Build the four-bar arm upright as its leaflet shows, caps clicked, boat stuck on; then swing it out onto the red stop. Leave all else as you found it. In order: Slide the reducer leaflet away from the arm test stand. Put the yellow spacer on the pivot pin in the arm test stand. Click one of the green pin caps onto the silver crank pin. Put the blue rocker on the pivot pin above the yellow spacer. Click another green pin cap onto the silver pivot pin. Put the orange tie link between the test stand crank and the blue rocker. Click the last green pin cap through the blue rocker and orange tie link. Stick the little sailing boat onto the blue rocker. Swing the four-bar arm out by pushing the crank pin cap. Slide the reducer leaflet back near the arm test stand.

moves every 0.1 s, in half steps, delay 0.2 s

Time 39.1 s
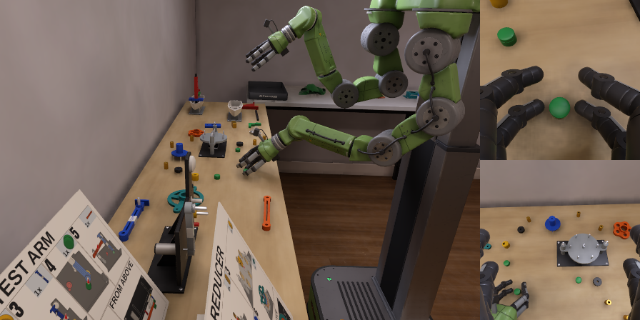C523 R512545599421561501501500600126t518426647i518574647m482574647r482426647e602571595 L508635560426566514518500598032t518524647i518476647m482476647r482524647e614591503

Lm500511500r500489500
Lm500517495r500483495
Lm500517495r500482494
Lm500518492r500482492
Lm500518492r500482492
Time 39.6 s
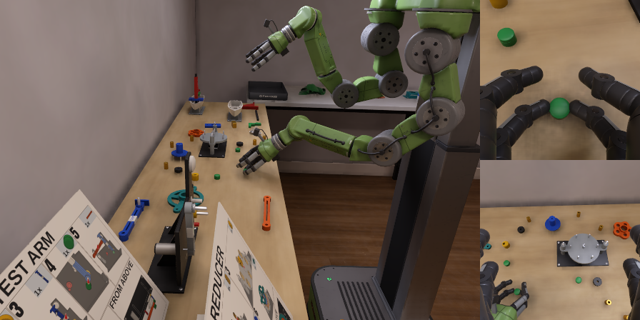C523 R512545599421561501501500600126t518426647i518574647m482574647r482426647e602571595 L508635560426566514518500598032t518525647i518476647m482484646r482516646e614591503

hold
hold
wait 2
L500470498
L501442492
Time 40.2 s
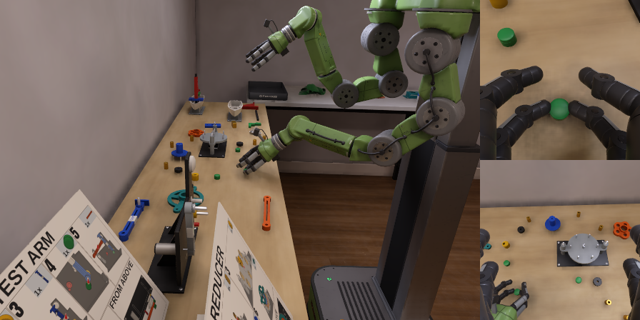C523 R512545599421561501501500600126t518426647i518574647m482574647r482426647e602571595 L508635560426566514518500598032t518525647i518476647m482484645r482516645e614591503

L504424474
L506418453500498502500
L504414439500496502500
L504416431500494502500
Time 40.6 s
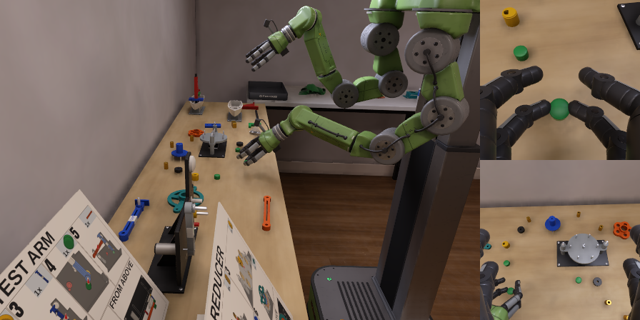C523 R512545599421561501501500600126t518426647i518574647m482574647r482426647e602571595 L508623557426566514518500598032t518525647i518476647m482484645r482516645e615589502

L505418427500492502500
L505418429
L505416429500494500500
L503416429498492500500
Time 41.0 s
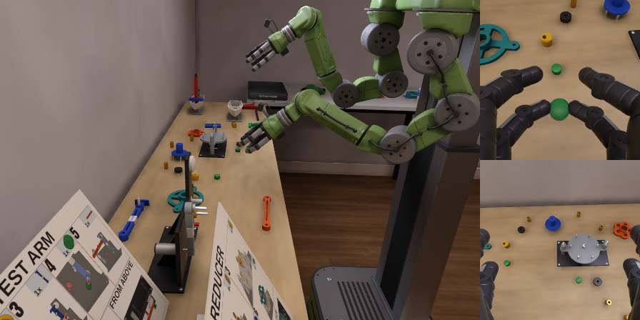C523 R512545599421561501501500600126t518426647i518574647m482574647r482426647e602571595 L508605542424564511515500599032t518525647i518476647m482484645r482516645e619586497

L503416429498492502500
L505416429
L505416427500494502500
L505416427500492502500
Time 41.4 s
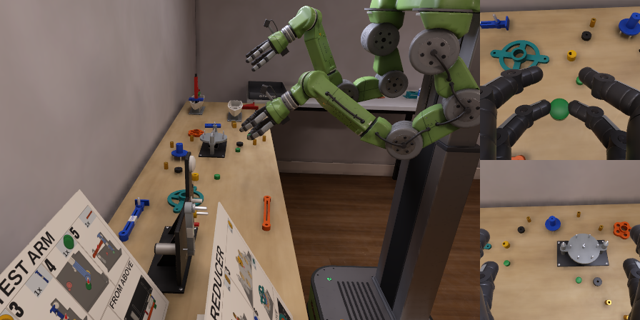C523 R512545599421561501501500600126t518426647i518574647m482574647r482426647e602571595 L509588528423564508511500599032t518525647i518476647m482484645r482516645e621582496

L505416429
L505418429498494500500e474478500
L505416429498494500500e460484500
L506416431500494502500e452484498
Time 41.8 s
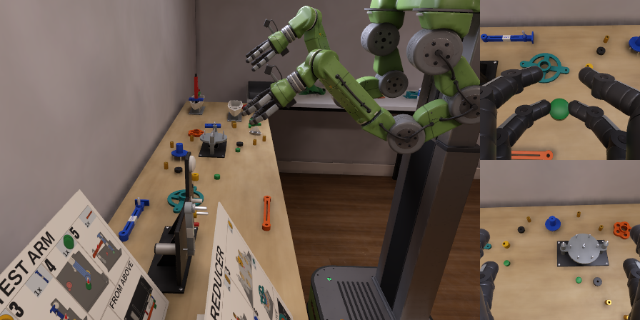C523 R512545599421561501501500600126t518426647i518574647m482574647r482426647e602571595 L510570513422563506507500600032t518525647i518476647m482484645r482516645e619577495

Re500500500 L504418431500492502500e443484493
L504422433
L505430441498494500500
L506444453
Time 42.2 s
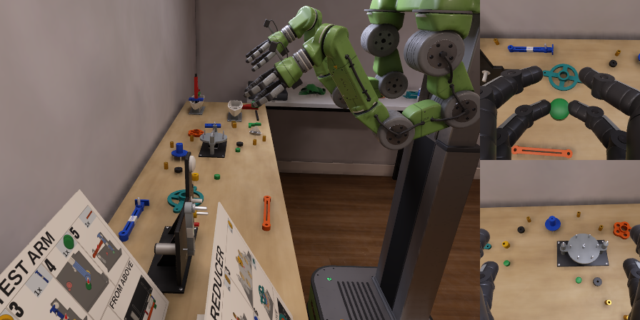C523 R512545599421561501501500600126t518426647i518574647m482574647r482426647e602571595 L510553498421562502503500600032t518525647i518476647m482484645r482516645e610574494

L506468473
L503488492500498500500
hold
hold
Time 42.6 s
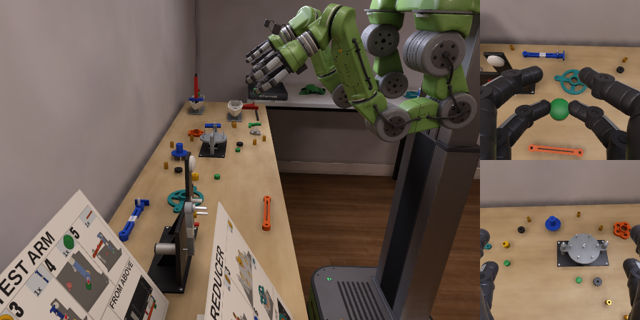C523 R512544599421561501501500600126t518426647i518574647m482574647r482426647e602571595 L511544490421562500501500600032t518525647i518476647m482484645r482516645e604568492

hold
hold
L504500500
hold
L504500500
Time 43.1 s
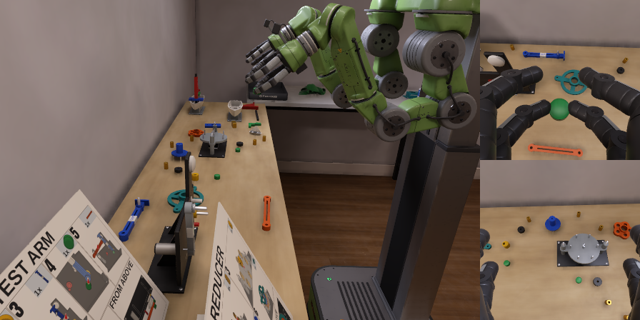C523 R512545599421561501501500600126t518426647i518574647m482574647r482426647e602571595 L510544490421562500500500600032t518525647i518476647m482484645r482516645e604568492

hold
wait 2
B501502500
B505506500
B512513500
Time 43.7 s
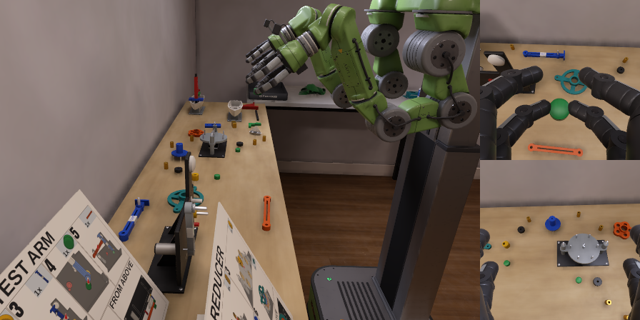C523 R512545599421561501501500600126t518426647i518574647m482574647r482426647e602571595 L511544490421562500500500600032t518525647i518476647m482484645r482516645e605568492

B518520500
B524527500
B529533500
B534538499
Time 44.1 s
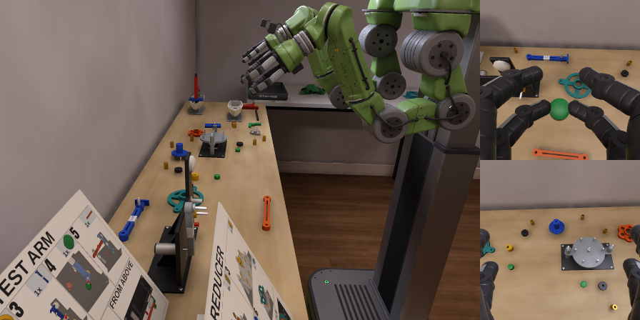C523 R507544594421561501501501600126t518426647i518574647m482574647r482426647e598571590 L506543485421562500500501600032t518525647i518476647m482484645r482516645e600568487

B538543499
B541547499
B544550500
B545552500
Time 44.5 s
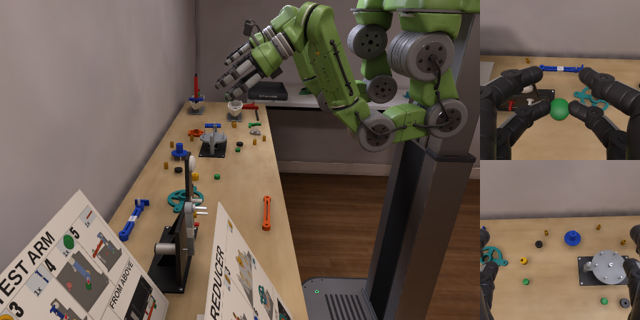C523 R492545577421561501501500600126t518426647i518574647m482574647r482426647e584571574 L490544468421562500500501600032t518525647i518476647m482484645r482516645e586568472

B547553499
B547554499
B547553500
B545551500
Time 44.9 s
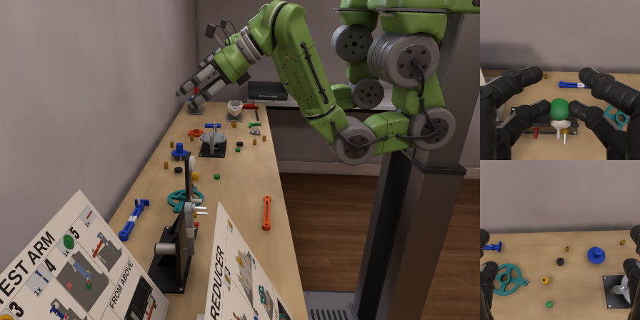C523 R472545555421561501502500600126t518426647i518574647m482574647r482426647e565571553 L470544446421562500501500600032t518525647i518476647m482484645r482516645e567568450

B543548499
B539545499
B536541499
B532536500
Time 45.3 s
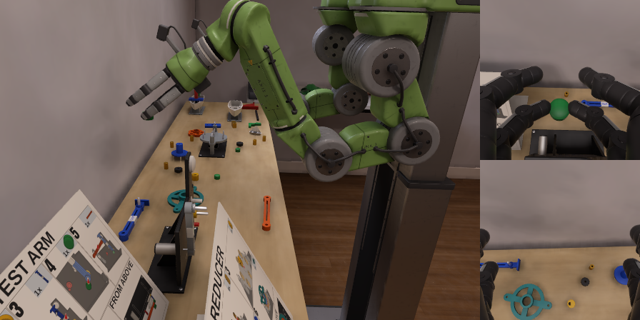C523 R452545533421562501502500600126t518426647i518574647m482574647r482426647e545571531 L451544424421562501501500600032t518525647i518476647m482484645r482516645e547568429

B527530500
B521524500
B515517500
B509510500
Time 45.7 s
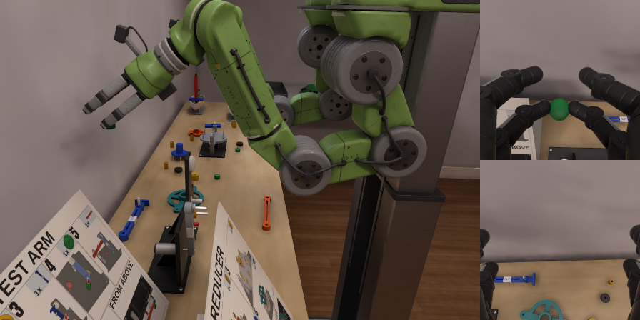C523 R439545519421562502502500600126t518426647i518574647m482574647r482426647e531571516 L438544410422562501501500600032t518525647i518476647m482484645r482516645e533568413

hold
hold
hold
hold
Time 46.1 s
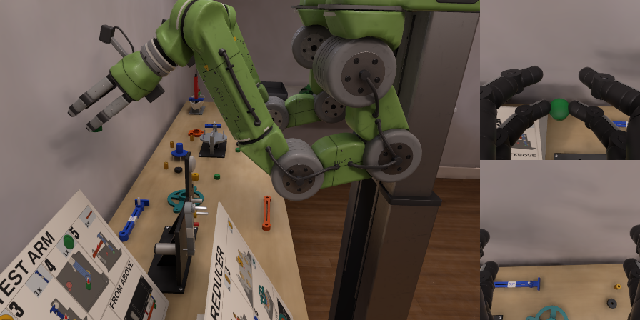C523 R436544515421562502502500600126t518426647i518574647m482574647r482426647e527571511 L435544406421562501501500600032t518525647i518476647m482484645r482516645e529568409

hold
hold
hold
hold
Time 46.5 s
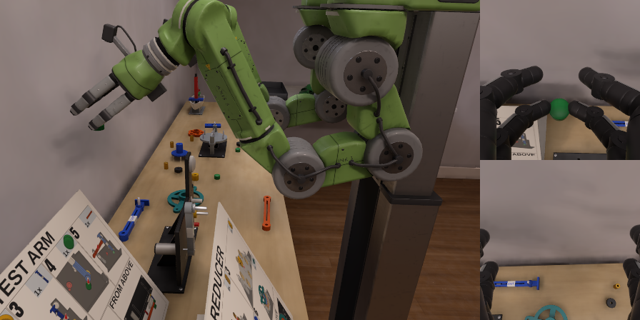C523 R437545516421561501502500600126t518426647i518574647m482574647r482426647e527571511 L435544407421562500501500600032t518525647i518476647m482484645r482516645e529568409

hold
R501518484493512495500t500504500i500496500m500496500r500504500
R496540462487524489500t500509500i500491500m500491500r500509500
R493558444482534484500t500512500i500488500m500488500r500511500
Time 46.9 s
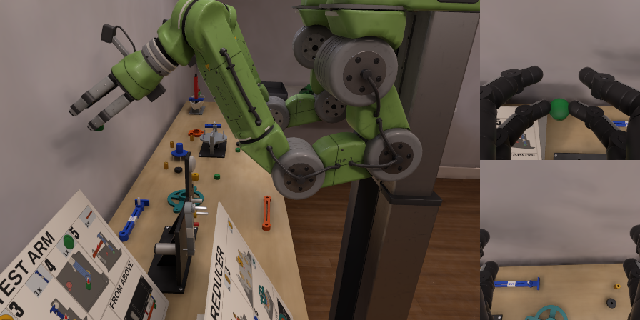C523 R437545516421562502503501600126t518426647i518574647m482574647r482426647e527571511 L435544407421562500501500600032t518525647i518476647m482484645r482516645e529568409

R492568434480542480500t500510500i500489500m500489500r500511500
R492574430478546478500t500507500i500489500m500489500r500511500
R494576430478546478500t500505500i500489500m500489500r500511500
R494576430478546478500t500505500i500489500m500489500r500511500
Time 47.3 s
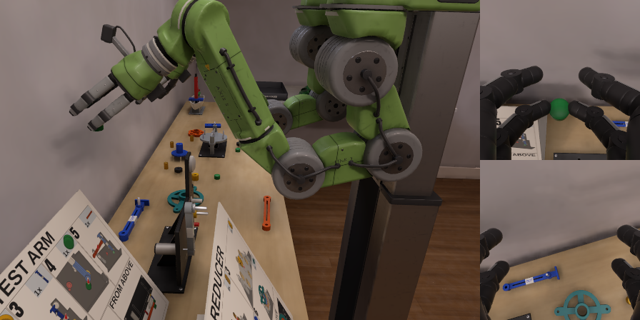C523 R435558504432572513530512595105t518439647i518560647m482560647r482440647e527572505 L435544407421562500501500600032t518525647i518476647m482484645r482516645e529568409

R492578430476546478500t500506500i500489500m500489500r500511500
R492576430476546478500t500507500i500489500m500489500r500511500
R492576430476544478500t500508500i500489500m500489500r500511500
R492576432476544478500t500509500i500489500m500489500r500511500
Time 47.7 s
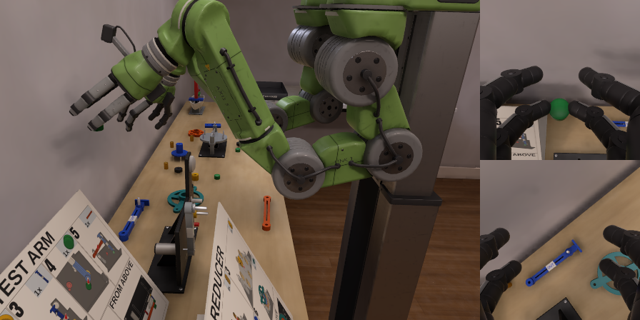C523 R433576489451585520563519575085t518446647i518547647m482547647r482453647e521571498 L435544407421562500501500600032t518525647i518476647m482484645r482516645e529568409

R492578432476546478500t500509500i500488500m500488500r500512500
R492578432476546478500t500509500i500494500m500494500r500510500
R490578435474546478500t500509500i500494500m500494500r500506500
R490576435474546478500t500512500r500503500
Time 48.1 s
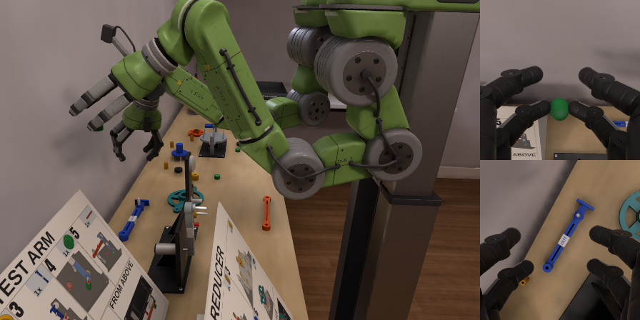C523 R431593475473594518587516546061t518457647i518534647m482534647r482466647e512570491 L435544407421562500501500600032t518525647i518476647m482484645r482516645e529568409

R492576436474544480500t500504499i500492498m500492498r500507498
R492574440476540482500t500514497i500476493m500476493r500523493
R491570449478536484500t500503500i500499500m500499500r500500499
R489562469485522491500t500511498i500491498m500491498r500509498
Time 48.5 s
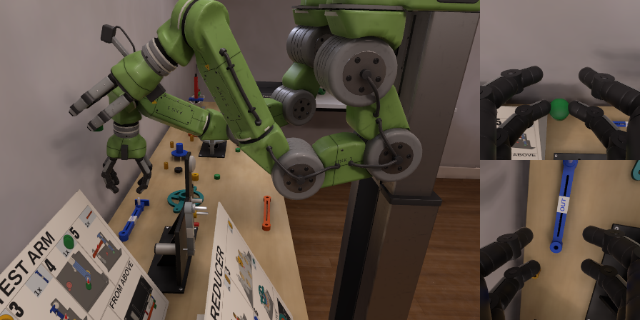C523 R430610460493599508599506512044t518467647i518527646m482527646r482473646e502571486 L435544407421562500501500600032t518525647i518476647m482484645r482516645e529568409

R491550489492508499500t500497501i500512503m500512503r500488503
R496528500
R500508504496500502500
hold
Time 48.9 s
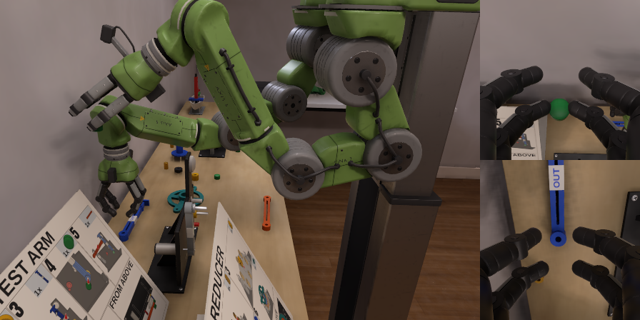C523 R428622454501600501600499498032t518474646i518522645m482522645r482478645e497574484 L435544407421562500501500600032t518525647i518476647m482484645r482516645e529568409

R502498502
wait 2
R500498502
hold
R500496502
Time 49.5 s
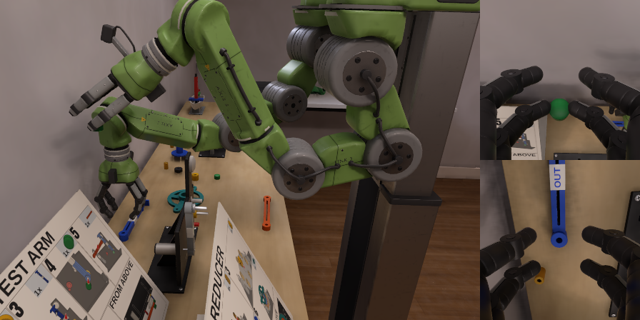C523 R427622454500600500600500498042t518471646i518529647m482528647r482472646e497575485 L435544407421562501501500600032t518525647i518476647m482484645r482516645e529568409

hold
R502498502
hold
R502508502t500501500
R500524504t500509498i500487497m500487497r500513497
